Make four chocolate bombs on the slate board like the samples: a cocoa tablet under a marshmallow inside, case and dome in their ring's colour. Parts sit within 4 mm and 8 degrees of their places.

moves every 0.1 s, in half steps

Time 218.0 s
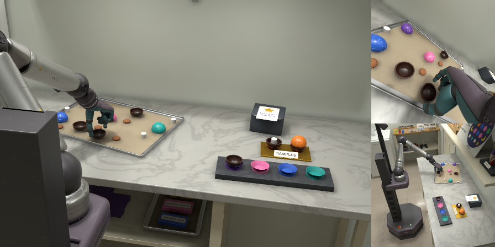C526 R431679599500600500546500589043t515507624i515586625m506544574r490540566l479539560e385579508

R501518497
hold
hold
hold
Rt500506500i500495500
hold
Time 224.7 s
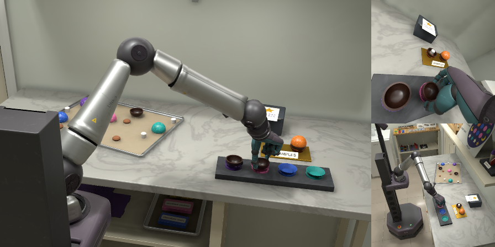C526 R567676550500600500565500576035t514513624i515580625m506545563r490543556l478541551e473586523

R497480499t500493500i500508500m500499505r500498504l500499503
R494470502t501495500i501505500m500498507
R480464515t501498500m500498508r500498507l501498506
R458462534500498500500m500500506r500499504l500499503
R433468559m500501504
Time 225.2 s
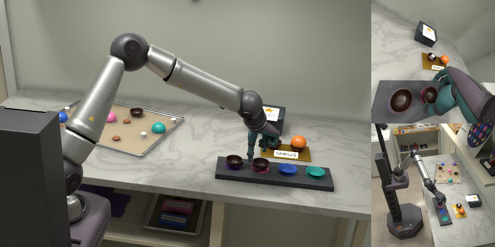C526 R564671553500600500565500576042t515507624i515586625m506543572r490541562l479539556e469584523

R415474575500496500500r500500502l500500502e428476518
R404482583500496500500
R403486585500496500500m500500501r500500502
R403490585500496500500r500500502l501500502
R403492585500494500500
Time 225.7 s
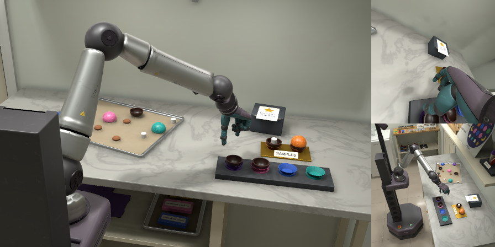C526 R543667572500600500562500578042t515507624i515586625m506544574r490541565l479539559e453578526

R403494585r500499501
R403496585500494500500e433498519
R403498585
R403500585500496500500
R405502584500496500500
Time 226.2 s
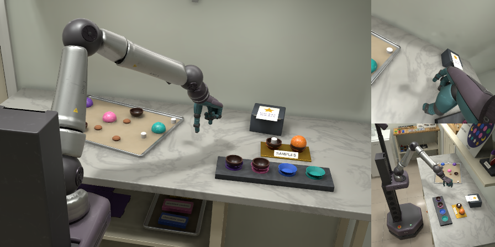C526 R521666592500600500560500580042t515507624i515586625m506544574r490540566l479539559e438578530

R405502584500494500500
R406504586
R404506587500496500500e438526528
R403508585500496500500e438530530
R403508585500494500500e440534529
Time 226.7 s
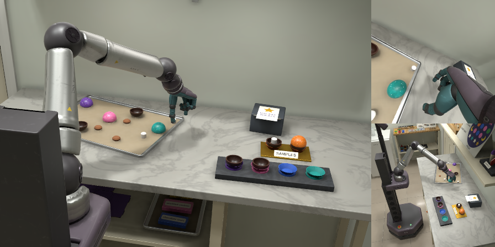C526 R502668609500600500557500582042t515507624i515586625m506544574r490540566l479539559e425582535

R405508584e442536529
R405508584503496501500e444540530
R405510584503496501500
R405512584500494500500
R407514584500494500500
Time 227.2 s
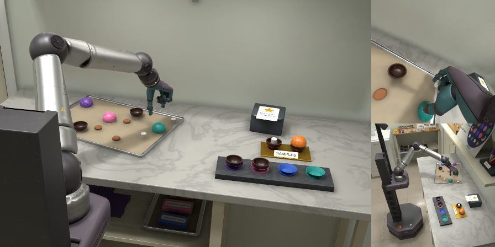C526 R481670628500600500554500584042t515507624i515586625m506544574r490540566l479539559e412590541

R407516584
R411518578500496500500
R420520571
R439526553e476550524
R461528535503498501500e485540519
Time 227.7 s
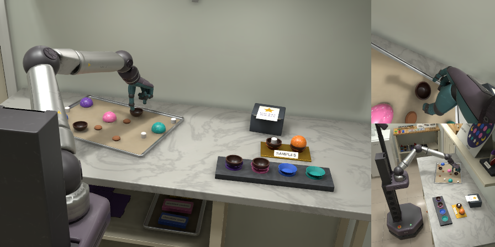C526 R461675646500600499552500586042t515507624i515586625m506544574r490540566l479539559e405602547

R480522517503498501500
hold
hold
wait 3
R503498497
R505498496
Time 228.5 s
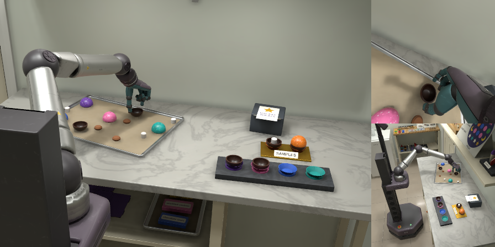C526 R459677647500600500551500586042t515507624i515586625m506544574r490540566l479539559e403605548

hold
hold
hold
R503510497
R503520497
R503524497
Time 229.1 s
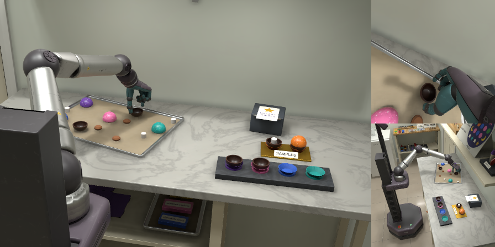C526 R460679647500600500551500586042t515507624i515586625m506544574r490540566l479539559e404605548

R501516497
R501508497
hold
hold
hold
Rt500504500i499494500
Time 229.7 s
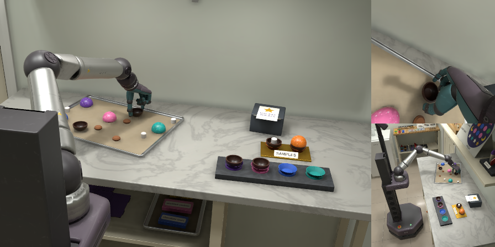C526 R460681647500600500551500586042t515507624i515586625m506544574r490540566l479539559e404606549

hold
Rt500504500i500495500
Rt500504500i500495500
Ri500495500
Rt500503500i500495500
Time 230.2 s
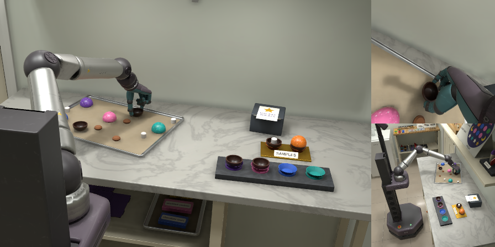C526 R460681647500600500551500586034t515512624i515578625m506544574r490540566l479539559e404606549

Rt501500500i500499500
Rt501505500i501496500m500500499
Rt500510499i501491499m500500497r500500497l500500498
Rt500513498i501488498
R503496497m500500497r500500497l501500497
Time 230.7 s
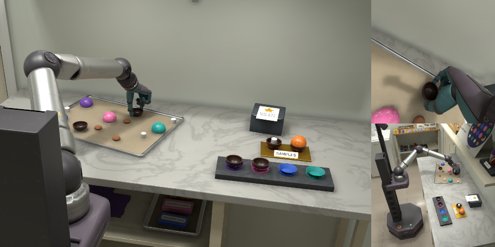C526 R460681647500600500551500586031t515514624i515576625m506544572r490540564l479539558e404606549

R506480494t500513499i501486498m500500497r500500497
R517462486m500500497r500500497l501501498
R542452466m500500497r500500497l500500498
R569454445500502500500i502487498m500500497r500500497l500500498
R589462430500504500500
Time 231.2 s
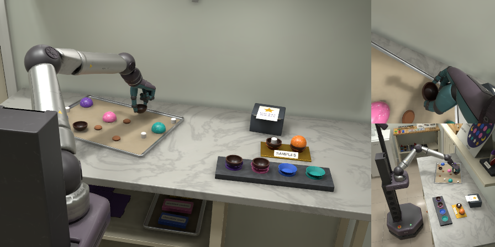C526 R466674643500600500551500586030t515514625i515575625m507544567r491540560l479540554e407600546

R599468423500506500500t501514498m500500497r500501498l500501498e539452477
R602474418500506500500e543456478
R604476417500506500500e548460479
R604478417498506501500t501513498m500501498r499501499l500501498e552460477
R604480417498506501500e556464478
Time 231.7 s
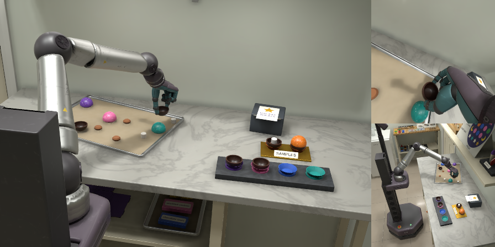C526 R488669626500600500555500584030t515514624i515575626m507544564r490541558l479541552e417589541

R604482417500506500500e557468480
R604482417500506500500r500501499e559472479
R604482417500506500500e559476479
R604484417500506500500e561480481
R604486417500506500500e562484483
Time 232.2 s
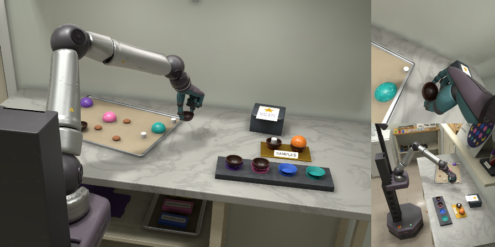C526 R511665608500600500559500581031t515514624i515575626m507545563r490542556l478541551e430583536

R604486417500506500500e562488485
R603488415500506500500e563492486
R603490415500506500500e565498486
R604490417500506500500e567502487
R604492417500506500500e569506487
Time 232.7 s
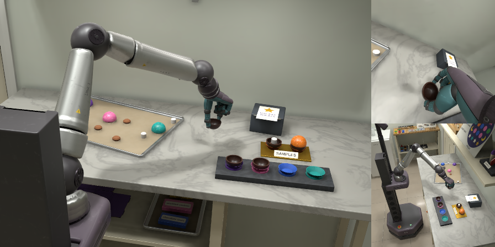C526 R532663591500600500562500578031t515514624i515575626m507545563r490542556l478541551e444581532

R604492417500506500500e570508488
R603496415500506500500e572512488
R604498417499506498500e574518487
R602502418500506500500e575522487
R602502418502506499500e579526484
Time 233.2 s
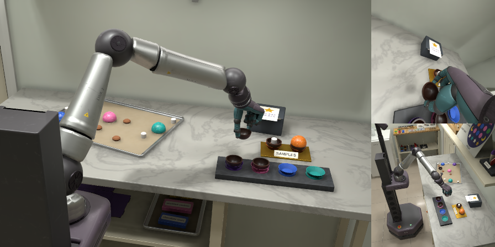C526 R557662572500600500566500575031t515514624i515575626m507545563r490542556l478541551e460584530

R603506415502506499500e583530482
R603510415502506499500
R600516418500506500500
R594522424499506498500
R583528432499506498500
